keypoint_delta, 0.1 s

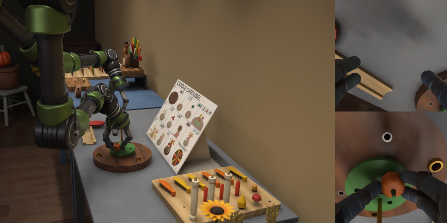R -177 607 1376, -5 97 25, -100 -3 -9, 21, tips 0 -19 145, 12 19 147, -12 19 146. L -221 556 1674, -6 99 -12, 79 -3 -61, 75, tips 0 47 145, 12 -46 147, -12 -45 147. Base. Camera 685, 1 32 95, 100 -3 0

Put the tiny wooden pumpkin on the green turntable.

R500498500485500498515501501t500506498i500494498m500495498 L500500500503500496496500502t500501500 B500500500
